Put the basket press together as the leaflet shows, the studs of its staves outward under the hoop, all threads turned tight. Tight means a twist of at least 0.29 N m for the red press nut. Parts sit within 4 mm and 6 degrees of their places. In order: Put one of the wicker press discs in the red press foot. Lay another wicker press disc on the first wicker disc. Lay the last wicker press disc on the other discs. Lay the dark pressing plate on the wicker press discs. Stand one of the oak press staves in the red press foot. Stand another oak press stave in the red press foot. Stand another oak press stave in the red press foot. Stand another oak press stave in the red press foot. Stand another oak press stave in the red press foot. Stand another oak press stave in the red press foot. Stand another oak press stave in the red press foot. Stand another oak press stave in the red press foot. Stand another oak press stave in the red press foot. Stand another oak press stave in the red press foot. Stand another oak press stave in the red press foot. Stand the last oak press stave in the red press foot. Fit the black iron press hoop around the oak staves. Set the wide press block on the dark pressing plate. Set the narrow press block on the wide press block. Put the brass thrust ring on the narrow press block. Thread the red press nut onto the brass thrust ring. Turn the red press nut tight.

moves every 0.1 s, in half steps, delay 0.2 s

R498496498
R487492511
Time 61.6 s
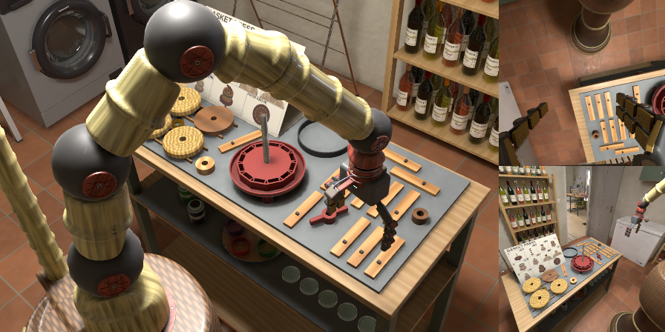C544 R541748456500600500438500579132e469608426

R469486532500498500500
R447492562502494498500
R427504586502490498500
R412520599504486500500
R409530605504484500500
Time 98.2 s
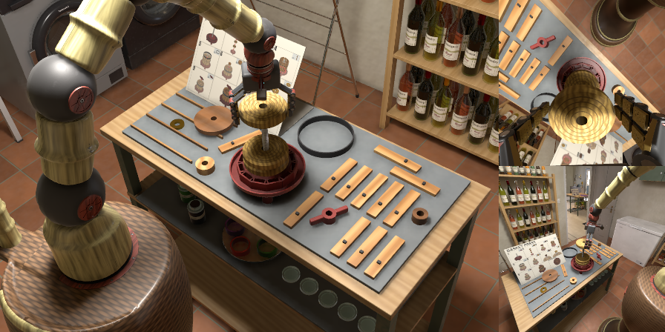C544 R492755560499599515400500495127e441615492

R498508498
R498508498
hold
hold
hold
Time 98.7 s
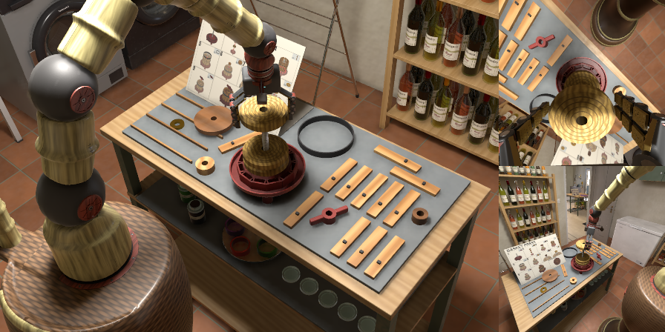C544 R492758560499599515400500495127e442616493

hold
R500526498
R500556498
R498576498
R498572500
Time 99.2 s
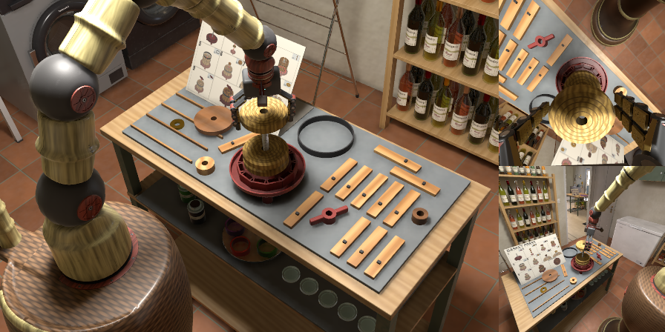C544 R492763560499599514400500495127e444619495

R498566498
R496560496
R498552496
R498546498
R498534498
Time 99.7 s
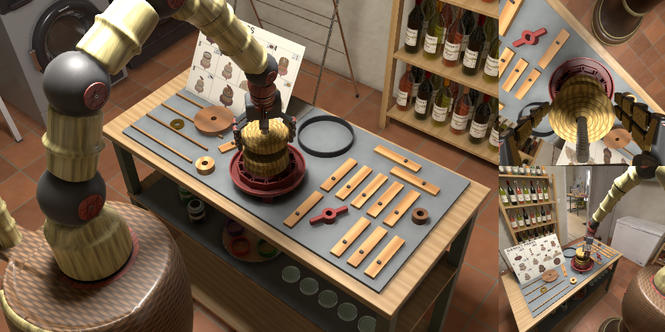C544 R492781560499599514400500495127e450629502

R498520500500500500510
hold
hold
hold
hold
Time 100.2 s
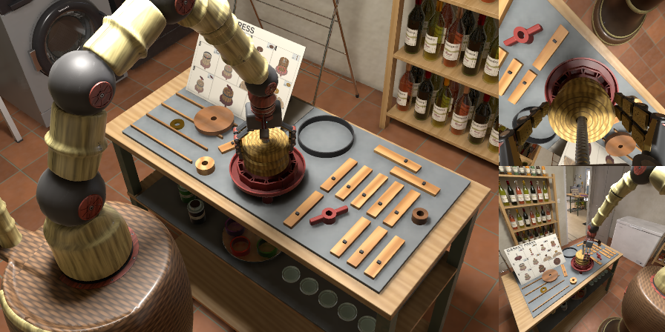C544 R492786560499599514400500495129e452632504

hold
hold
hold
R499472482
R497448466
R476430452
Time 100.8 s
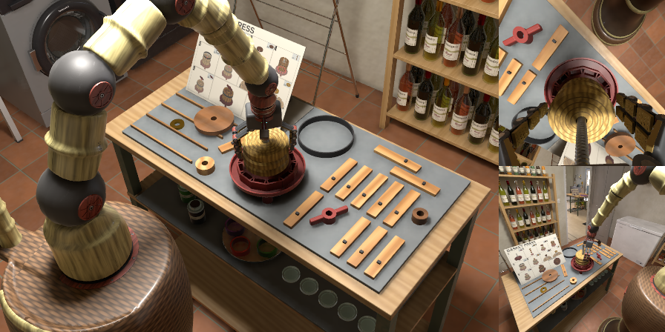C544 R492785559499599514400500495132e451631503

R446434451
R409452483498504500500
R384474519498506502500
R377494556496508502500
R389506579496510502500
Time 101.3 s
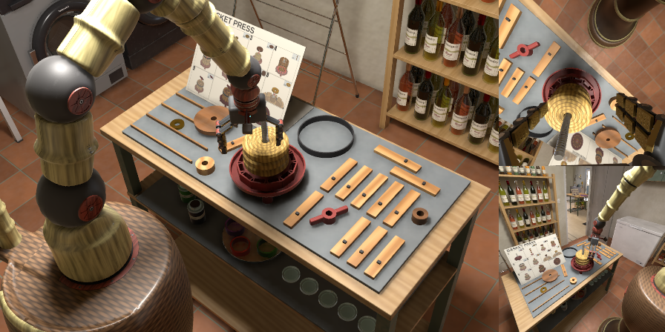C544 R476772553500599515400500498132e438619495

R412518599496514502500
R433530609496514502500
R454540617496514502500
R468548620498512502500
R478554623500512502500
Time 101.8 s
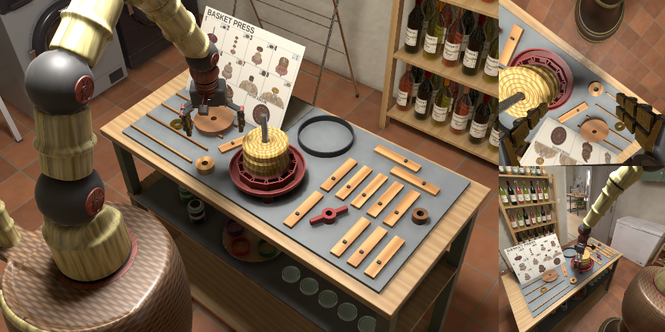C544 R455778577501600510400500509132e429625512

R482560619500510502500
R484564619500508502500
R487568613500506500500
R487570605502506500500
R489568591
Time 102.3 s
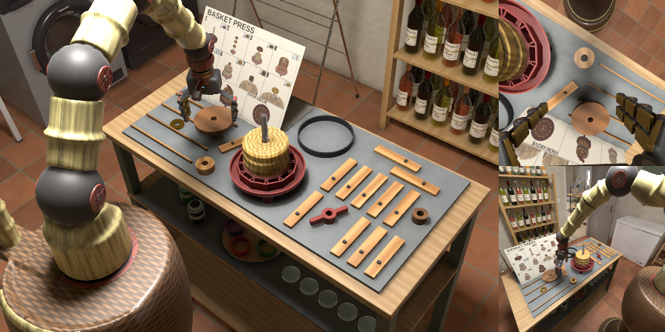C544 R450793608501600506402499517132e428647534

R488560569502502500500
R492548548
R496532524
R499516510
R500504500
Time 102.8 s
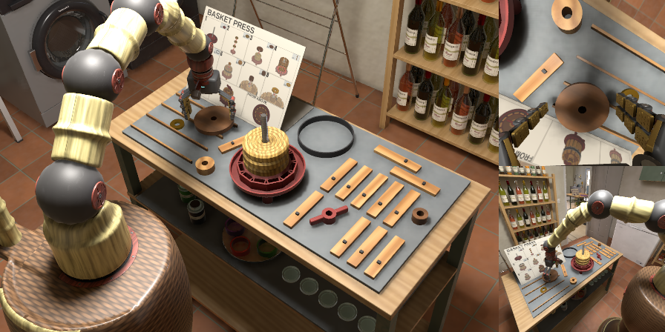C544 R447808624501600506402499520132e427666545

R500500498
R500498498502500500500
hold
hold
hold
hold
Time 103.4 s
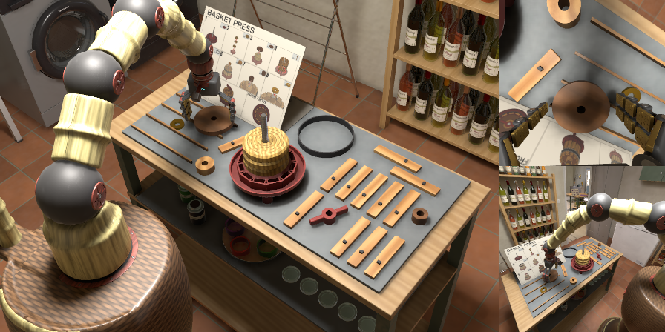C544 R447809625501600507402499520132e427667546

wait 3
R500496496
hold
hold
R502512494
R503530492500502498500
R501534492
R500522498500500500486
R500508498
